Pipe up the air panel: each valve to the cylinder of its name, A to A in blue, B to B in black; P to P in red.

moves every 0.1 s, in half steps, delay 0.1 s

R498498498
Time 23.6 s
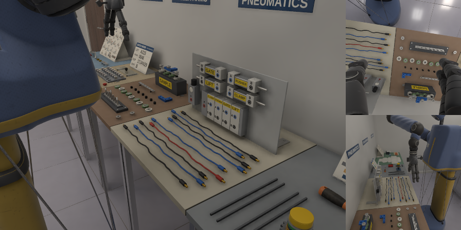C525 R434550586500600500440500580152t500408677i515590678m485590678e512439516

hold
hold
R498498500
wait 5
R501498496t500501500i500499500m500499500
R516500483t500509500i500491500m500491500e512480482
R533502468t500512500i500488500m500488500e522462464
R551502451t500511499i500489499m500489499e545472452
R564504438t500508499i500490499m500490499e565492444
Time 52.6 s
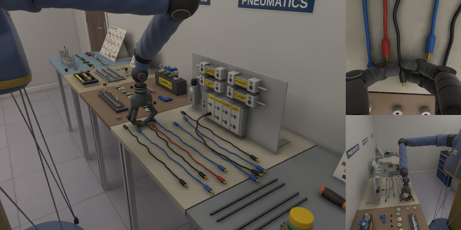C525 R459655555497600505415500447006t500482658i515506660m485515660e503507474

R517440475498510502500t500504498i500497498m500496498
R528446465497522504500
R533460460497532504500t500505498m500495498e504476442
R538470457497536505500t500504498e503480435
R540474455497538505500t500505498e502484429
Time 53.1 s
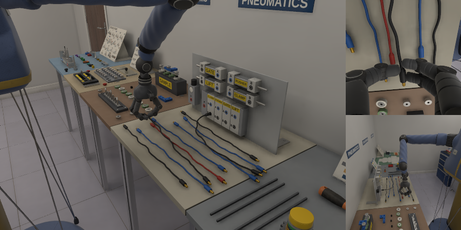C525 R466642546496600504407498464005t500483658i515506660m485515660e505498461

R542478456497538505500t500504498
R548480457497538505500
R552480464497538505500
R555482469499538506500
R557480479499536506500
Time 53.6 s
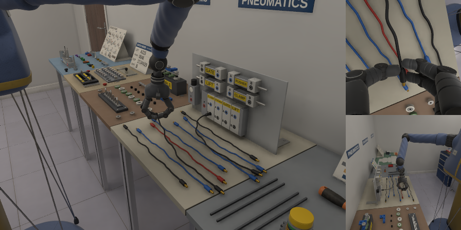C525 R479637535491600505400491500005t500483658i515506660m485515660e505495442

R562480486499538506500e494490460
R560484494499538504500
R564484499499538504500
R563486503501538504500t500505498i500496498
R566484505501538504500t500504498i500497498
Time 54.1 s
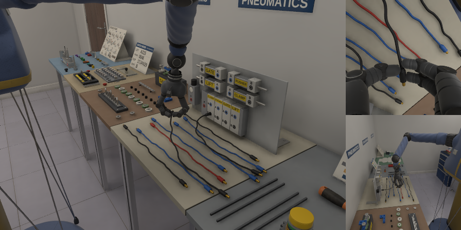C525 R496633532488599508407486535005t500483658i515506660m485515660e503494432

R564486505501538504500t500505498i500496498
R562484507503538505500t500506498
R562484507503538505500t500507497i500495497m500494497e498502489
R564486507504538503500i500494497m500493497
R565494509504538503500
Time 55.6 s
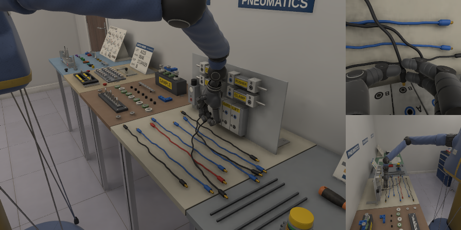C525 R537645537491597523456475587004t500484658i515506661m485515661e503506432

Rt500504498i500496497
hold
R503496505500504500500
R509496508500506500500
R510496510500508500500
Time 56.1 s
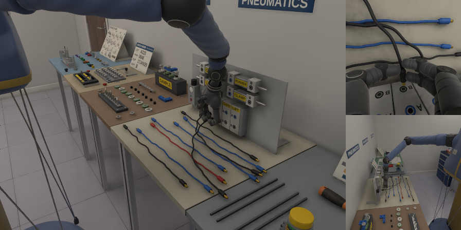C525 R538645537491597523458475587005t500483659i515506661m485515661e503507432

R511496508500506500500
R507498507
R503500507
R501502506
R503502505
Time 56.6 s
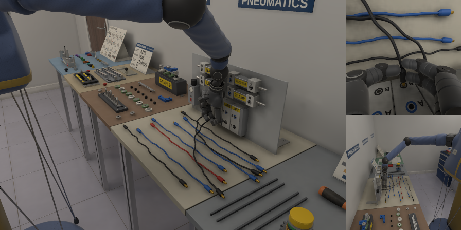C525 R540645539492597524461475589005t500483659i515506661m485515661e503508434

R503498505
R503494505
R501494504
Rt500505498
Rt500506497i500495497m500494497
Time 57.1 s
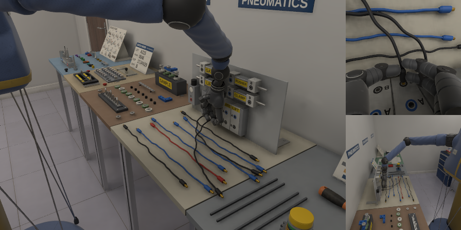C525 R542646540492597524461475589005t500483658i515506661m485515661e503508436

Rt500507497i500494497m500493497
Rt500508496i500493496m500492496
hold
R500498502500500498500t500512494i500490494m500489495
R500498500501500494500t500516491i500487491m500485492
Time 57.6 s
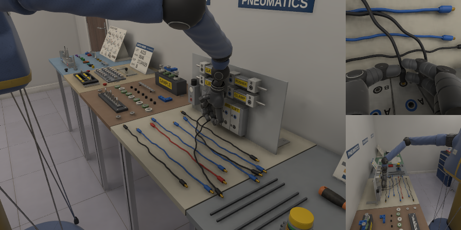C525 R542646540492597524461475589004t500484658i515506661m485515661e503508436

R500496500504498493500i500487491
R500496502504496491500i500487491
R503496505504496491500
R509494508
R512492511
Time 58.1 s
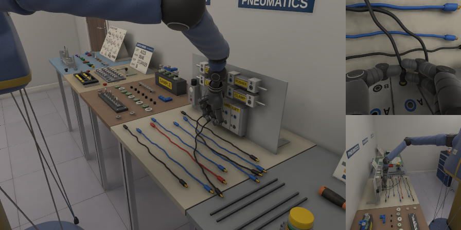C525 R542646540498596526457475587002t500485658i515505660m485514661e503508433

R512494511500498498500
R514492511
R516492511
R514492511t500516491
hold
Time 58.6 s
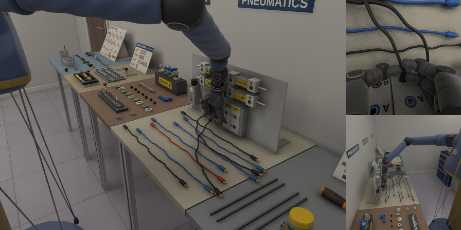C525 R544646541498597526456476587002t500485658i515505660m485514661e503508434

R509490508
R501492504
R496494501
R494494499
R492496498500500500500m500485492
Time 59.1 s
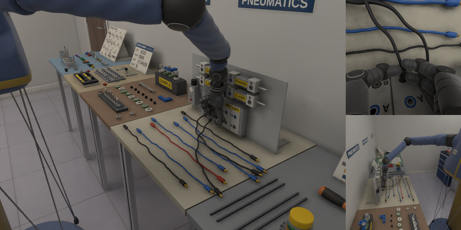C525 R544646541499596526456476587002t500485658i515505660m485514661e503509433

hold
Ri500486492
hold
Ri500486491
Rt500515491i500488492m500486492
R496496499t500507495i500498495m500494495
Rt500496499i500512499m500504498
Rt500491501i500518500m500509499
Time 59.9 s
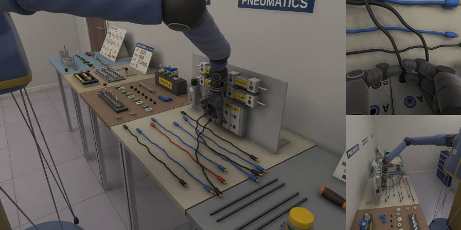C525 R544646541498596527457475587002t500485658i515505661m485514661e503508433

R494496499t500490501i500517500m500510500
R494496499i500510500
R495490495t500498500i500503500m500503500e502494502
R494474489
R490458478498506500500
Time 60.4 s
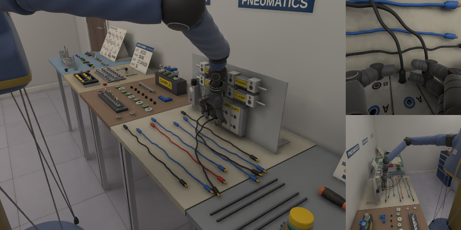C525 R543645540498596526456476587027t500474659i515524660m485524660e503508432

R480450457496518499500
R476452438496528499500
R483464423494534501500
R495480415494536501500e484490440
R512490413494538501500e483492443
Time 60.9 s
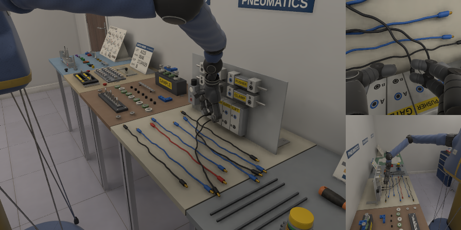C525 R539634527504597523473479594026t500475659i515523660m485524660e500502417

R526498415493538503500e486500458
R536502415491538502500e488502467
R541502419492538500500e488504469
R541504419492538500500e491506476
R543504421493538503500e493504484
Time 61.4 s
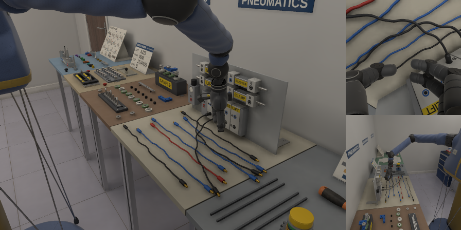C525 R547635503510598515509484598026t500475659i515523660m485524660e495501404

R543504421493538503500e493506484
R545504419493538503500e496504489
R545504419493538503500
R545502419493538503500
R545504421495538505500
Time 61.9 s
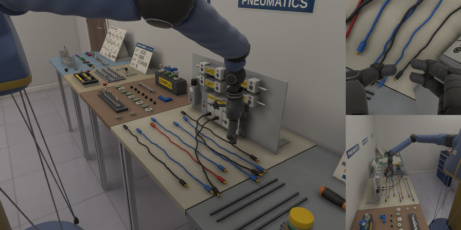C525 R560637481510599506543490590026t500475659i515523660m485524660e493502398

R546510426495538505500
R555516432495538505500e510512529
R559522453495536503500e519518549
R560532488495536503500
R552540517495532503500
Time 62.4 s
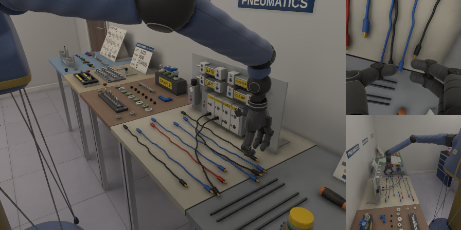C525 R574641462506600499572496569026t500475659i515523660m485524660e494504402

R538534532495524503500
R522520531498516502500
R507506518
hold
hold
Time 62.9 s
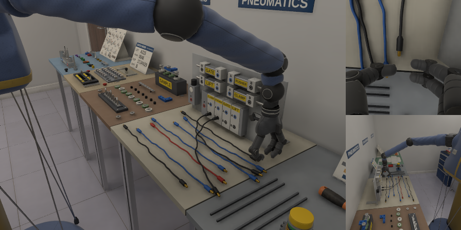C525 R584649467502600496585501553026t500475659i515523660m485524660e499512419

hold
hold
R499496506
hold
hold
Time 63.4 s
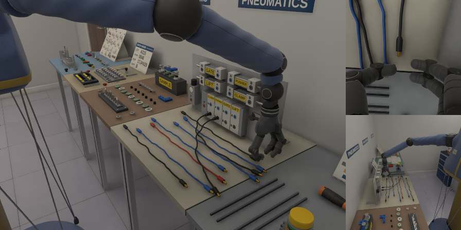C525 R584649467502600496585500553026t500475659i515523660m485524660e499512419

hold
R504496480500502500500
R512498462
R518498442500502498500
R522500433498502498500
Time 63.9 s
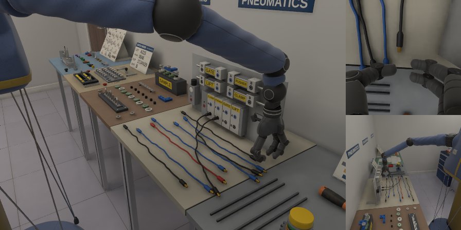C525 R585649463502600496585500553026t500475659i515523660m485524660e499512418

R522510433e498512508
R518520444
R502526482
R479532524
R464520554
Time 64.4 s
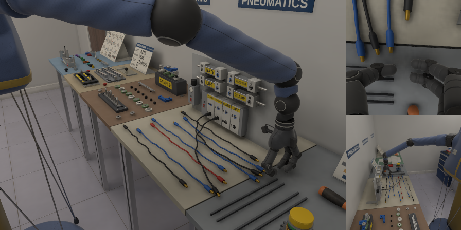C525 R590654449503600495586500552026t500475659i515523660m485524660e498514416

R458504565
R453496568
R453496570e506502522
R458498565
R460498563
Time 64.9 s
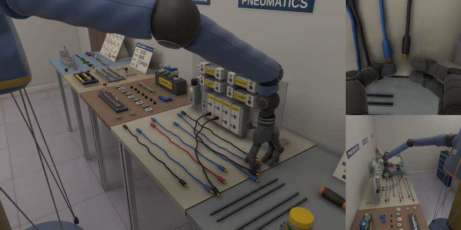C525 R580657466503600495586500552026t500475659i515523660m485524660e498515417

R465498552
R472498539
R484500517
R496502499i500501501
hold
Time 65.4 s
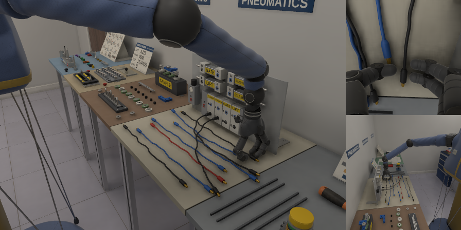C525 R573657478503600495586500552025t500475658i515523659m485524660e499516420

hold
hold
R498502498t500505500i500496501m500495500
hold
R499502496m500495500
Rt500503501i500496501m500495500
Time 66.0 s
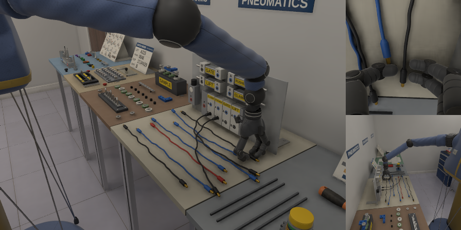C525 R573657478503600496585500552019t500479658i515520659m485521660e499516420

Rm500495500
R496500497t500502500i500497501m500495500
Rt500503500i500496501m500495500
Rt500498500i500496501m500501500
Ri500496501
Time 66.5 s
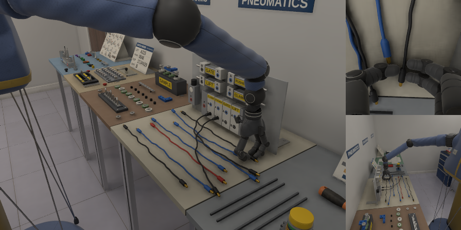C525 R573657478503600495586500552010t500482658i515515659m485515660e499516420

Ri500496501
Ri500496501
Ri500496501
Ri500496501
Ri500496501
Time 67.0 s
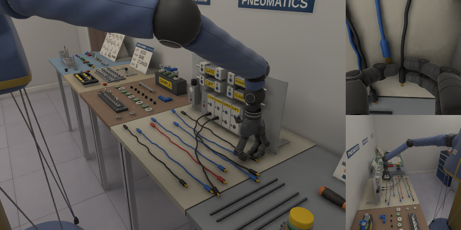C525 R573657478503600496586500552010t500480658i515509659m485516660e499516420

Ri500496501
Ri500496501
Rt500502501i500501501m500499500
R496498497t500505499i500499500m500497499
R496486497t500508497i500497498m500494497
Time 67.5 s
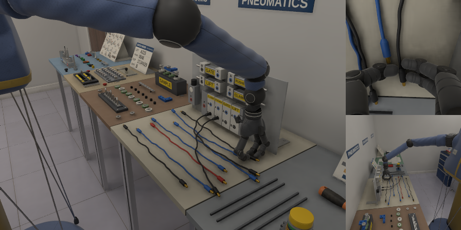C525 R573657478503600496586500552009t500480658i515505659m485516660e499516420

R496468497t500510496i500494497m500492497
R492442498500496498500t500508496m500493497e501470486
R486426499500490498500t500505498i500496498m500495498
R478424499502480498500t500504498
R472428496504468499500
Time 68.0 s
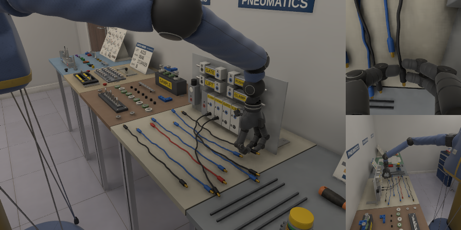C525 R572647477504600496584499555005t500483658i515506660m485516660e498509415

R468430496505462497500t500505498m500494498
R466432497505462497500t500506497i500495497m500494497
R463432501505462497500t500507497i500494497m500493497
R460436504504462499500t500508496m500492496
R458442514506464499500t500509496i500493496e486474467
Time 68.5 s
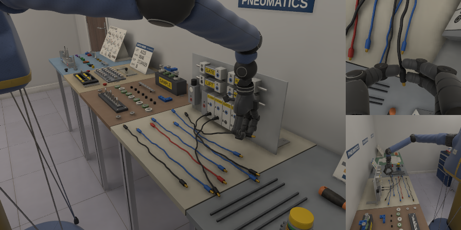C525 R564629477508600502561494579006t500483658i515506660m485516661e493500398

R456448526506462499500m500491496
R455464538506462499500
R459480553506462501500
R463496560506462501500t500507497i500493497m500492497
R470508565506462501500i500494497m500493497
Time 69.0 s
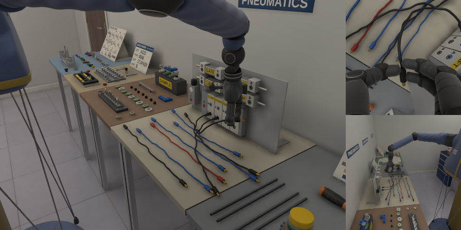C525 R553618485507599510530488595005t500483658i515506660m485515661e491495392

R472516566506462501500t500504498i500496498m500495498e515506536
R473518564508464502500t500505497i500495497m500494497e519506539
R475518562508464502500t500505498i500496498
R477520563508462502500
R479526561506462501500
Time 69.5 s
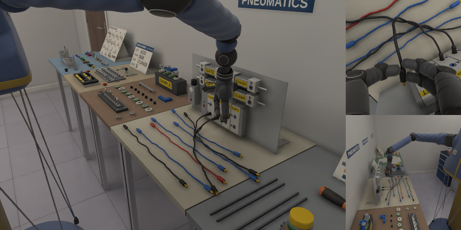C525 R546623503501598517495483598005t500483659i515506661m485516661e495497401

R482532560506462501500t500506497i500495497
R488540557508462502500t500507497i500494497m500493497
R492548547505466503500t500508496i500494496m500492496e518520563
R498552540504476503500t500509496i500493496
R503552535502488500500t500510495i500492495m500491495
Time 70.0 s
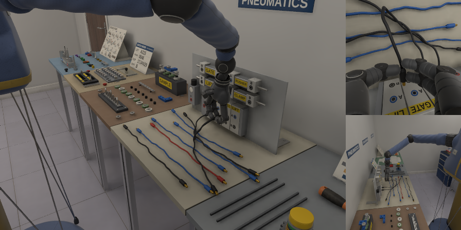C525 R543634518492597521462477590005t500483659i515505661m485516661e500501416

R503548525502496498500t500509495
R505534515
R501516506500500498500i500493496
Rt500507497i500495497m500493497
R496496501t500504498i500497498m500494498
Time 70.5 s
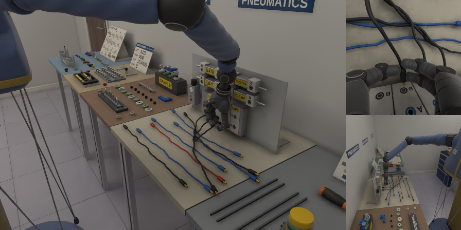C525 R544645524490597522457476587004t500483659i515505660m485516661e501507425

hold
Ri500496498m500494497
hold
hold
R496496497
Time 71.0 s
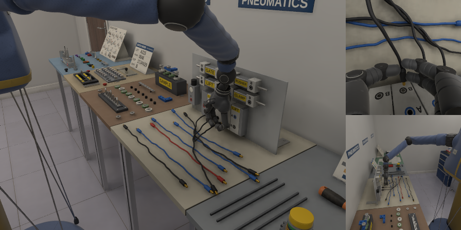C525 R544645525490597522457476587005t500483659i515505660m485516661e501507425

hold
hold
hold
R505496505500506500500
R512496511502510500500
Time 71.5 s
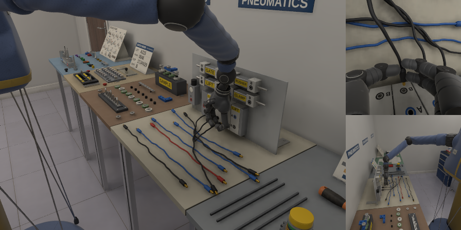C525 R544645524490597522457476587005t500483659i515505660m485516661e501507425

R514496513502510500500
R510496512500508498500
R506498509500506498500
R503502507
R501502504
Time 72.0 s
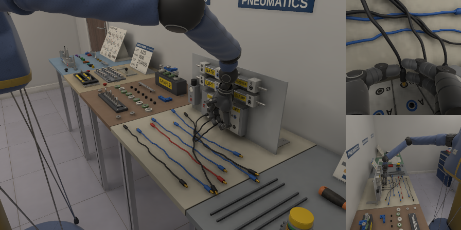C525 R548645527492597523464475590005t500483659i515505660m485516661e501508426

R501502504
R503500505
R505496505
hold
R502494502t500506497
